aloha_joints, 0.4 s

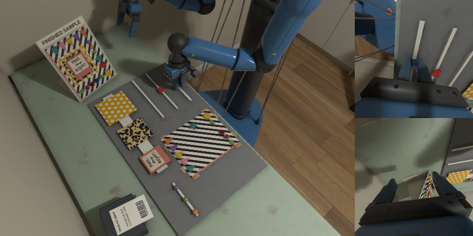R joints 25 -9 135 10 -106 -21, 397 -326 953, 37 0 -93, 0 100 0, 94. L joints -42 0 106 0 -106 -48, 344 -20 833, 0 0 -100, 100 1 0, 20. Torso joints 703. Base. Camera 768 560 1692, -32 -43 -84, -81 59 0
[-0.731, 0.003, 1.846, -0.003, -1.849, -0.832, 0.21, 0.442, -0.157, 2.358, 0.167, -1.849, -0.369, 1.00, 0.703, 0.000, 0.000, 0.000]

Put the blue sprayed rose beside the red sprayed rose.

[-0.717, -0.004, 1.888, -0.003, -1.884, -0.846, 0.16, 0.441, -0.157, 2.359, 0.166, -1.849, -0.368, 1.00, 0.703, 0.000, 0.000, 0.000]
